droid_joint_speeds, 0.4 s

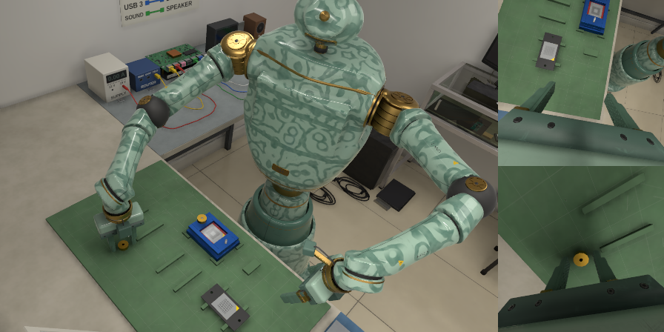R joints 70 26 -63 58 96 -107 0, 601 -245 29, 0 0 -100, -88 48 0, 44. L joints 104 48 -111 85 148 -78 123, 514 220 142, -12 -48 -87, -97 24 1, 93. Torso joints 324. Base. Camera 1040 259 935, -68 -28 -68, -49 86 13

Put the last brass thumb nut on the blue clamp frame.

[-0.02, -0.02, 0.00, -0.03, -0.03, 0.04, -0.03, 0.60, 0.00, 0.00, 0.00, 0.00, 0.00, 0.00, 0.00, 0.15, 0.000, 0.000, 0.000, 0.000]
